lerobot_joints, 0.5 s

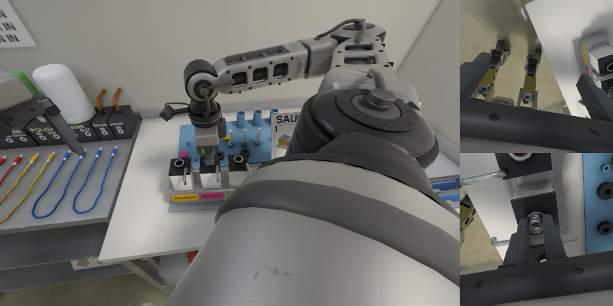R joints 92 90 -101 132 -96 83 5, 295 -343 172, 0 0 -100, 60 -80 0, 17. L joints 117 -1 -99 80 -62 86 -102, 396 -78 335, 0 0 -100, 0 -100 0, 110. Torso joints 466. Base. Head -61 46. Camera 80 -70 540, 34 -61 -72, -87 -49 0
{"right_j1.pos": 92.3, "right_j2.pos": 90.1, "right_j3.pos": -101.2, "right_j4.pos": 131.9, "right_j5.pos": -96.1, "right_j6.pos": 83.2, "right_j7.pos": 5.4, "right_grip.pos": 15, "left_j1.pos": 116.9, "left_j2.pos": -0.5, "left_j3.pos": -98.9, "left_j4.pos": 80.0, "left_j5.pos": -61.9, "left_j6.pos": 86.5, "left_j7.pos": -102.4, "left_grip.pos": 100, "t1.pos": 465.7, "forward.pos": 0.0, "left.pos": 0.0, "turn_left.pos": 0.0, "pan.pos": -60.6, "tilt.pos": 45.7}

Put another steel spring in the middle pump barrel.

{"right_j1.pos": 92.1, "right_j2.pos": 89.7, "right_j3.pos": -101.3, "right_j4.pos": 131.7, "right_j5.pos": -96.1, "right_j6.pos": 83.3, "right_j7.pos": 5.7, "right_grip.pos": 29, "left_j1.pos": 117.0, "left_j2.pos": -0.5, "left_j3.pos": -98.9, "left_j4.pos": 80.0, "left_j5.pos": -61.9, "left_j6.pos": 86.5, "left_j7.pos": -102.4, "left_grip.pos": 100, "t1.pos": 465.7, "forward.pos": 0.0, "left.pos": 0.0, "turn_left.pos": 0.0, "pan.pos": -60.5, "tilt.pos": 45.7}
